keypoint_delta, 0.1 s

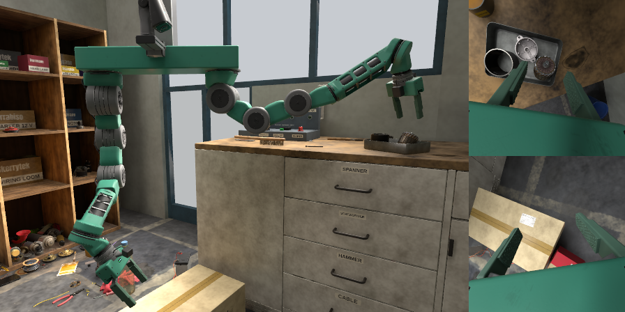R -316 564 867, 57 82 6, -1 9 -100, 104. L 653 30 1113, 33 93 15, 41 0 -91, 68. Base. Camera 988, 0 15 99, 100 1 0

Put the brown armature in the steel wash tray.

R499500500 L472483488534480514534481514 B500500500
